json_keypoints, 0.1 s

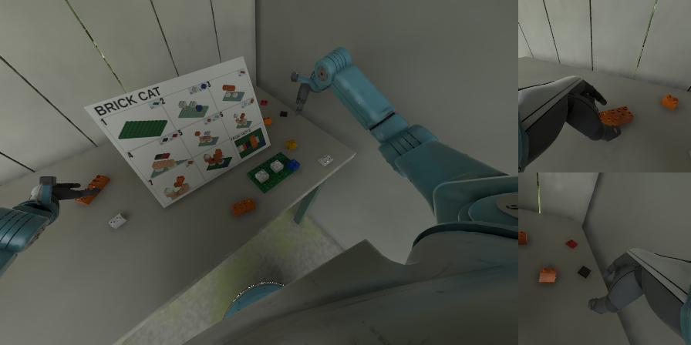R 660 -421 92, 11 18 -98, 83 -55 -1, 34, tips 15 13 124, 15 81 126, 6 43 74. L 643 330 39, 55 -42 -72, -61 -79 0, 33, tips 15 -14 124, 15 -80 125, 6 -43 74. Base. Camera 184 -31 486, 53 -25 -81, -43 -90 0
{"right": {"points": [646.3, -442.9, 209.3, 637.4, -406.1, 92.2, 682.6, -436.1, 91.9], "thumb": [14.9, 12.8, 124.4], "index": [15.3, 80.6, 125.6], "middle": [6.2, 43.4, 74.1]}, "left": {"points": [577.4, 379.9, 125.8, 626.8, 308.6, 38.7, 659.2, 350.6, 38.9], "thumb": [14.9, -13.9, 124.2], "index": [15.4, -80.4, 125.2], "middle": [6.1, -43.5, 74.0]}, "base": [0.0, 0.0, 0.000]}

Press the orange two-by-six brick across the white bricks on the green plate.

{"right": {"points": [646.4, -442.9, 209.2, 637.5, -406.1, 92.2, 682.6, -436.0, 91.9], "thumb": [15.0, 12.9, 124.4], "index": [15.3, 80.4, 125.6], "middle": [6.2, 43.4, 74.2]}, "left": {"points": [585.0, 379.9, 116.8, 633.6, 308.1, 29.7, 666.6, 350.1, 29.9], "thumb": [14.9, -13.6, 124.2], "index": [15.3, -80.6, 125.2], "middle": [6.2, -43.5, 74.1]}, "base": [0.0, -0.1, 0.000]}
